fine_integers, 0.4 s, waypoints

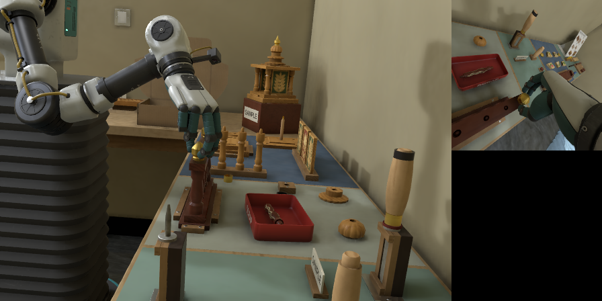R 499 -461 934, 0 -1 -100, 64 -77 0, 30, tips 15 24 124, 24 69 125, 6 69 125, -10 41 59, -22 40 53. Base. Camera 568 -1233 1117, -2 97 -23, 100 4 7
49909,-46119,93375,29524,10611,-93,3014,1464,2394,12399,2387,6925,12520,606,6892,12515,-981,4141,5903,-2161,4009,5323,0,0,0

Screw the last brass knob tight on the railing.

49925,-46053,93387,22484,21894,14,3046,1450,2408,12399,2385,6954,12519,604,6993,12513,-977,4055,6387,-2052,3793,5776,-2,-1,1
